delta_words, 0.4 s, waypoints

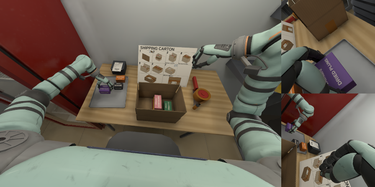R 224 259 305, -20 97 17, -74 -26 62, 0, tips 10 35 104, 18 41 105, 3 42 105. L -252 537 391, -16 96 -21, -99 -16 3, 66, tips 13 -3 105, 18 -81 105, 4 -82 105. Base. Camera 646, 0 84 55, 100 0 0

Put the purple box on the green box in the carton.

R right 1t500501499i500498500m500499499 L right 109 up 98 near 26 ccw 21 close 14t501484500i500512501m500507500 B500500500
